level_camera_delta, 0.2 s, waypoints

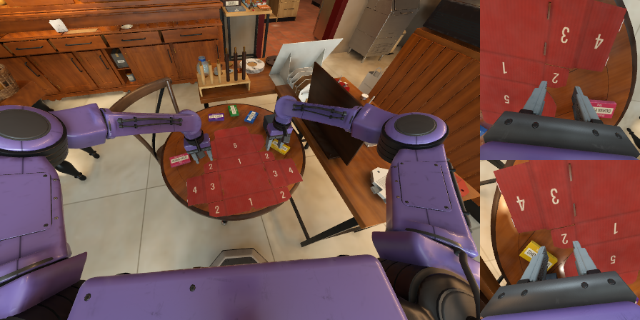R 157 572 481, -6 100 -3, -97 -7 -22, 50. L -158 572 410, 7 100 0, -97 7 -22, 50. Base. Head -4 55. Camera 660, 0 82 57, 100 0 0

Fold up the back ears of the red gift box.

R498520504502500501500 L500519502501499500500 E500500
